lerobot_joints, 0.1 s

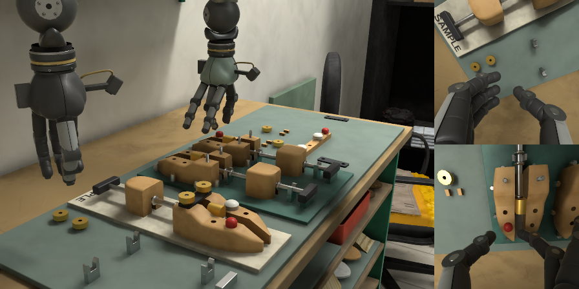R joints 96 15 -114 71 -71 13 56, 620 -112 991, 0 0 -100, -2 100 0, 33, tips 0 -26 145, 23 99 132, 0 24 147, -23 102 129. L joints 105 44 -118 81 -74 13 98, 597 351 1038, 0 0 -100, -88 47 0, 20, tips 0 19 145, 23 -18 147, 0 -18 147, -23 -18 147. Torso joints 846. Base. Camera 52 790 1320, 51 -79 -34, -84 -54 1
{"right_j1.pos": 96.3, "right_j2.pos": 15.2, "right_j3.pos": -113.8, "right_j4.pos": 71.2, "right_j5.pos": -70.5, "right_j6.pos": 12.6, "right_j7.pos": 55.6, "right_grip.pos": 26, "right_thumb_x.pos": 0.0, "right_thumb_y.pos": -26.1, "right_thumb_z.pos": 144.7, "right_index_x.pos": 23.0, "right_index_y.pos": 99.4, "right_index_z.pos": 132.0, "right_middle_x.pos": 0.0, "right_middle_y.pos": 24.4, "right_middle_z.pos": 146.7, "right_ring_x.pos": -23.0, "right_ring_y.pos": 102.0, "right_ring_z.pos": 129.3, "left_j1.pos": 105.0, "left_j2.pos": 43.8, "left_j3.pos": -118.1, "left_j4.pos": 80.8, "left_j5.pos": -74.3, "left_j6.pos": 13.3, "left_j7.pos": 98.4, "left_grip.pos": 15, "left_thumb_x.pos": 0.0, "left_thumb_y.pos": 19.5, "left_thumb_z.pos": 144.8, "left_index_x.pos": 23.0, "left_index_y.pos": -18.1, "left_index_z.pos": 146.8, "left_middle_x.pos": 0.0, "left_middle_y.pos": -17.8, "left_middle_z.pos": 146.6, "left_ring_x.pos": -23.0, "left_ring_y.pos": -17.8, "left_ring_z.pos": 146.8, "t1.pos": 846.1, "forward.pos": 0.0, "left.pos": 0.0, "turn_left.pos": 0.0}

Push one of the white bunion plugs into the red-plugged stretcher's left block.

{"right_j1.pos": 99.7, "right_j2.pos": 22.3, "right_j3.pos": -114.2, "right_j4.pos": 82.5, "right_j5.pos": -70.6, "right_j6.pos": 11.4, "right_j7.pos": 47.6, "right_grip.pos": 27, "right_thumb_x.pos": 0.0, "right_thumb_y.pos": -26.8, "right_thumb_z.pos": 144.7, "right_index_x.pos": 23.0, "right_index_y.pos": 101.7, "right_index_z.pos": 129.6, "right_middle_x.pos": 0.0, "right_middle_y.pos": 24.8, "right_middle_z.pos": 146.7, "right_ring_x.pos": -23.0, "right_ring_y.pos": 101.8, "right_ring_z.pos": 129.6, "left_j1.pos": 105.1, "left_j2.pos": 43.8, "left_j3.pos": -118.0, "left_j4.pos": 81.1, "left_j5.pos": -74.3, "left_j6.pos": 13.2, "left_j7.pos": 98.6, "left_grip.pos": 15, "left_thumb_x.pos": 0.0, "left_thumb_y.pos": 19.2, "left_thumb_z.pos": 145.1, "left_index_x.pos": 23.0, "left_index_y.pos": -18.2, "left_index_z.pos": 146.8, "left_middle_x.pos": 0.0, "left_middle_y.pos": -17.3, "left_middle_z.pos": 146.9, "left_ring_x.pos": -23.0, "left_ring_y.pos": -17.9, "left_ring_z.pos": 146.8, "t1.pos": 846.1, "forward.pos": 0.0, "left.pos": 0.0, "turn_left.pos": 0.0}
